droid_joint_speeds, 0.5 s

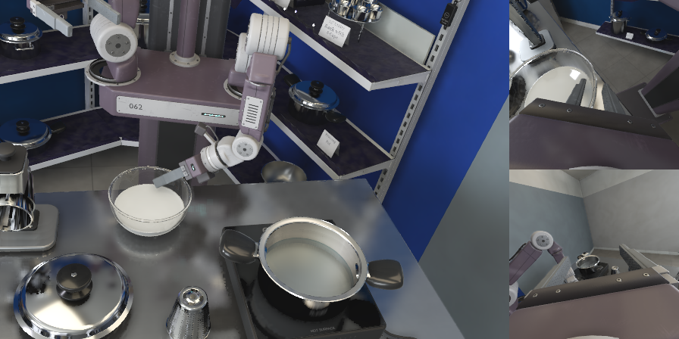R joints 69 -8 134 70 109 49, 312 -197 470, 67 74 -7, 74 -67 3, 110. L joints -4 48 126 78 49 -19, 310 -24 63, -16 -73 -67, -82 47 -32, 38. Torso joints 740. Camera 1380 -2 983, -77 15 -62, 5 98 17

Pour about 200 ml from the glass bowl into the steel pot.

[0.00, 0.00, 0.00, 0.00, 0.00, 0.00, 0.00, 0.00, 0.00, 0.00, -0.01, 0.00, 0.01, 1.00, 0.000]
